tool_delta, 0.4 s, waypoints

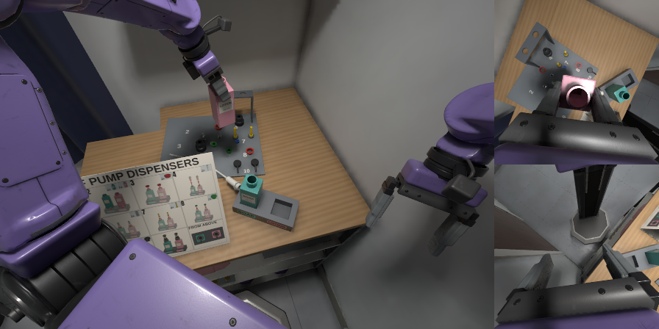R 274 388 135, -22 88 -42, -89 0 46, 94. L -75 377 531, 30 94 16, 47 0 -88, 55. Base. Head 28 54. Camera 699, 0 81 59, 100 0 0

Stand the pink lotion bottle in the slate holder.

R500500500500500500500 L526670530479499553489 B500500500
